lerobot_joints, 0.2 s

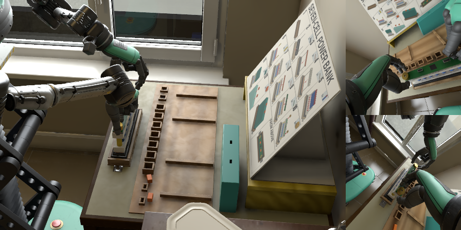R joints 95 46 -114 106 120 -43 -62, 387 -61 923, 0 2 -100, -19 98 2, 32, tips 15 23 124, 23 71 125, 6 71 126, -10 40 66, -21 39 59. L joints 16 35 -43 133 1 -96 62, 384 116 922, 3 0 -100, -98 -20 -3, 32, tips 15 -23 124, 24 -70 126, 6 -71 125, -10 -40 66, -21 -39 59. Torso joints 327. Base. Camera 626 -1024 1714, -8 79 -61, 99 11 0
{"right_j1.pos": 94.6, "right_j2.pos": 46.0, "right_j3.pos": -114.2, "right_j4.pos": 105.8, "right_j5.pos": 120.3, "right_j6.pos": -42.7, "right_j7.pos": -61.6, "right_grip.pos": 34, "right_thumb_x.pos": 15.0, "right_thumb_y.pos": 23.2, "right_thumb_z.pos": 124.3, "right_index_x.pos": 23.4, "right_index_y.pos": 70.7, "right_index_z.pos": 125.4, "right_middle_x.pos": 6.1, "right_middle_y.pos": 70.6, "right_middle_z.pos": 125.5, "right_ring_x.pos": -9.9, "right_ring_y.pos": 40.1, "right_ring_z.pos": 66.1, "right_little_x.pos": -21.3, "right_little_y.pos": 38.6, "right_little_z.pos": 59.3, "left_j1.pos": 15.6, "left_j2.pos": 34.7, "left_j3.pos": -42.7, "left_j4.pos": 132.8, "left_j5.pos": 1.2, "left_j6.pos": -96.4, "left_j7.pos": 61.7, "left_grip.pos": 33, "left_thumb_x.pos": 14.9, "left_thumb_y.pos": -23.5, "left_thumb_z.pos": 124.2, "left_index_x.pos": 23.9, "left_index_y.pos": -70.3, "left_index_z.pos": 125.8, "left_middle_x.pos": 6.3, "left_middle_y.pos": -70.5, "left_middle_z.pos": 125.1, "left_ring_x.pos": -9.9, "left_ring_y.pos": -40.1, "left_ring_z.pos": 66.1, "left_little_x.pos": -21.3, "left_little_y.pos": -39.0, "left_little_z.pos": 59.3, "t1.pos": 326.7, "forward.pos": 0.0, "left.pos": 0.0, "turn_left.pos": 0.0}

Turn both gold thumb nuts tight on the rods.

{"right_j1.pos": 90.4, "right_j2.pos": 41.2, "right_j3.pos": -108.7, "right_j4.pos": 97.8, "right_j5.pos": 125.1, "right_j6.pos": -56.3, "right_j7.pos": -79.4, "right_grip.pos": 34, "right_thumb_x.pos": 14.5, "right_thumb_y.pos": 22.8, "right_thumb_z.pos": 124.3, "right_index_x.pos": 24.0, "right_index_y.pos": 70.9, "right_index_z.pos": 125.9, "right_middle_x.pos": 6.1, "right_middle_y.pos": 70.6, "right_middle_z.pos": 125.5, "right_ring_x.pos": -9.9, "right_ring_y.pos": 40.1, "right_ring_z.pos": 66.3, "right_little_x.pos": -21.0, "right_little_y.pos": 38.6, "right_little_z.pos": 59.3, "left_j1.pos": 17.2, "left_j2.pos": 25.6, "left_j3.pos": -44.2, "left_j4.pos": 128.2, "left_j5.pos": -8.1, "left_j6.pos": -109.2, "left_j7.pos": 71.2, "left_grip.pos": 34, "left_thumb_x.pos": 15.4, "left_thumb_y.pos": -23.8, "left_thumb_z.pos": 124.2, "left_index_x.pos": 23.9, "left_index_y.pos": -70.2, "left_index_z.pos": 125.8, "left_middle_x.pos": 6.6, "left_middle_y.pos": -71.2, "left_middle_z.pos": 125.3, "left_ring_x.pos": -9.9, "left_ring_y.pos": -40.0, "left_ring_z.pos": 66.2, "left_little_x.pos": -20.9, "left_little_y.pos": -38.3, "left_little_z.pos": 58.7, "t1.pos": 326.7, "forward.pos": 0.0, "left.pos": 0.1, "turn_left.pos": 0.0}
